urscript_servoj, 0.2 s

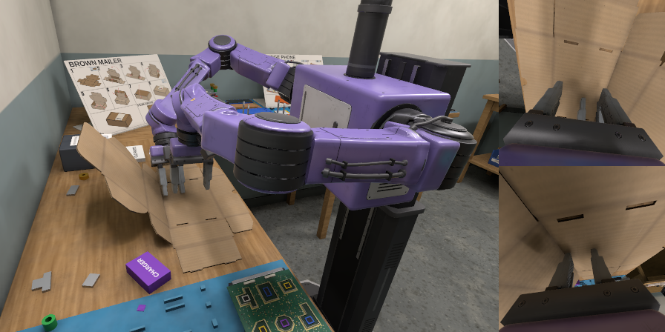R joints 116 53 45 111 -33 -49 -55, 458 -134 21, -4 58 -81, -100 -7 -1, 34. L joints 96 8 84 94 -56 -99 31, 418 -82 63, 4 -3 -100, 100 7 4, 70. Torso joints 656. Base. Camera 503 572 455, -31 -84 -45, -95 31 6
servoj([2.0328, 0.9215, 0.7839, 1.9303, -0.5674, -0.8558, -0.9621]) # right
rq_move(162) # right
servoj([1.6833, 0.1309, 1.4655, 1.6452, -0.9722, -1.7313, 0.5387]) # left
rq_move(65) # left
set_torso([0.656])
set_base([0.000, 0.000, 0.0000])

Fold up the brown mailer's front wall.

servoj([2.0168, 0.9111, 0.7799, 1.9238, -0.5763, -0.8442, -0.9683]) # right
rq_move(161) # right
servoj([1.6937, 0.1285, 1.4576, 1.6955, -0.9822, -1.7199, 0.5684]) # left
set_base([0.000, 0.000, -0.0003])
